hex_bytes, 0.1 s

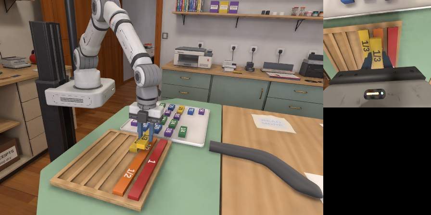R -37 366 620, 0 100 1, 96 1 -28, 29. Base. Camera 1295, 2 37 93, 100 -6 0

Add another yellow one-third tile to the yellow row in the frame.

6F778780C800800800D3F800800800
